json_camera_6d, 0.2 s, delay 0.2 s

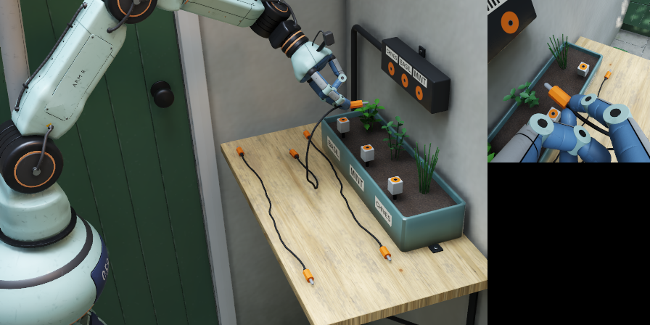R 219 -133 1523, 66 75 -11, -75 65 -5, 16, tips 0 28 98, 8 5 147, -10 5 148. Camera 985, -8 -84 -54
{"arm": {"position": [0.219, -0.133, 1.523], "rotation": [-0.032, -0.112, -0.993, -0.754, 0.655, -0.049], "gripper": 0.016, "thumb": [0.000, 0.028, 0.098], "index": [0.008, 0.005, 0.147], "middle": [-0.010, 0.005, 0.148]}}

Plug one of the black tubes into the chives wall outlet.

{"arm": {"position": [0.242, -0.191, 1.561], "rotation": [0.100, -0.239, -0.966, -0.693, 0.680, -0.240], "gripper": 0.001, "thumb": [0.000, 0.028, 0.099], "index": [-0.005, 0.004, 0.141], "middle": [0.003, 0.004, 0.142]}}
